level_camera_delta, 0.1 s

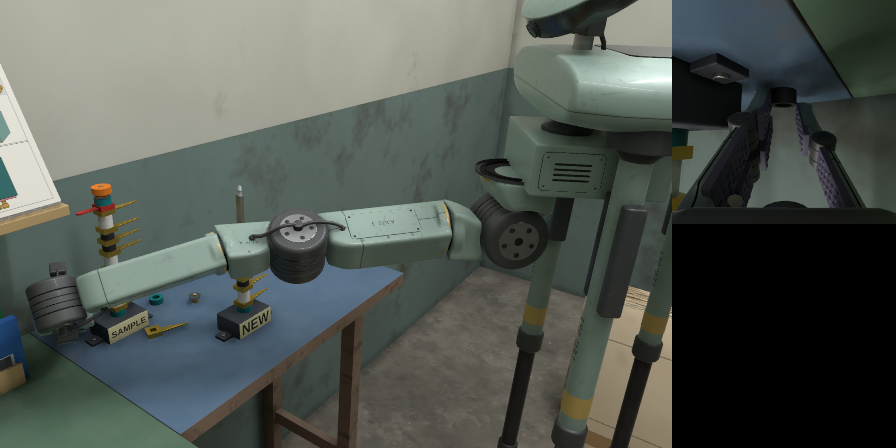R -468 579 889, -33 60 73, -91 0 -41, 20. Base. Camera 608, 1 39 92, 100 -3 0

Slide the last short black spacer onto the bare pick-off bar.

R512478486500500500492 B500500500
